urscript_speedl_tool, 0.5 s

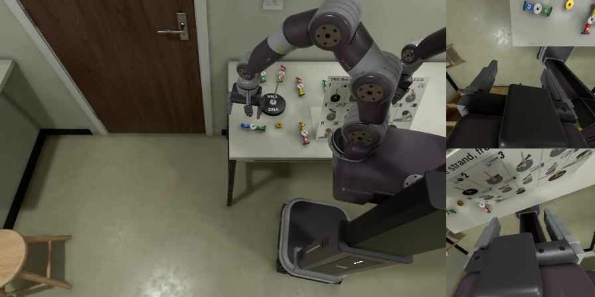R 606 827 676, 0 100 0, 98 0 -18, 94. L 82 810 596, 0 100 0, 98 0 -18, 94. Base. Camera 1909, 1 88 48, 100 -1 0

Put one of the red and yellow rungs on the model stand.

speedl(in_tool([0.000, 0.000, 0.000, 0.00, 0.00, 0.00]), a=5) # right
rq_move(0) # right
speedl(in_tool([0.074, -0.015, 0.020, -0.01, 0.05, -0.08]), a=5) # left
rq_move(92) # left
set_base([0.000, 0.000, 0.000])
